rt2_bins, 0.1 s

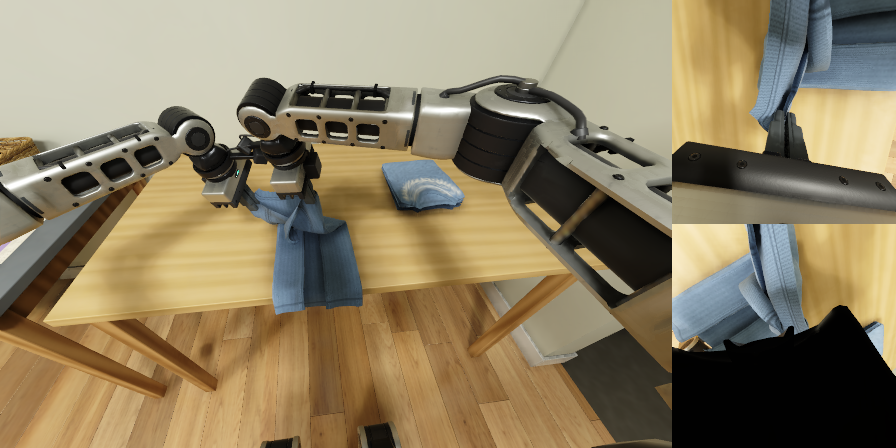R 526 -4 937, 26 -22 -94, 92 -22 31, 2. L 565 127 899, 27 -22 -94, -92 22 -31, 2. Base. Head -7 45. Camera 121 -10 1254, 71 -9 -70, -12 -99 0

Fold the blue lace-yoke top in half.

0 125 124 127 129 126 132 255 124 125 129 129 129 131 255 128 128 128 128 128
